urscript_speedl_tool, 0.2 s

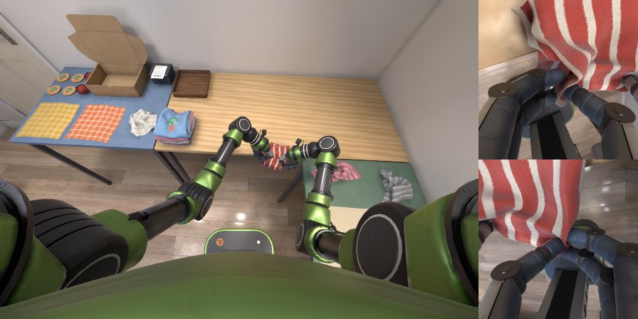R 219 800 378, -28 96 4, 95 28 -17, 0, tips 0 -2 145, 12 16 143, -12 10 148. L 124 800 415, 27 96 -6, 89 -27 -38, 0, tips 0 8 144, 12 -3 145, -12 -2 145. Base. Head 0 63. Camera 829, 0 89 45, 100 0 0

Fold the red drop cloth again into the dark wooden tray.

speedl(in_tool([0.000, 0.000, 0.000, 0.00, 0.03, 0.10]), a=5) # right
rq_move(255) # right
set_thumb([0.000, 0.000, 0.000]) # right
set_index([0.000, 0.000, 0.000]) # right
set_middle([0.000, 0.000, 0.000]) # right
speedl(in_tool([0.006, -0.004, 0.004, -0.01, -0.04, 0.12]), a=5) # left
rq_move(254) # left
set_thumb([0.000, 0.000, 0.000]) # left
set_index([0.000, 0.000, 0.000]) # left
set_middle([0.000, 0.000, 0.000]) # left
set_base([0.000, 0.000, 0.00])
set_head([0.00, 0.00])
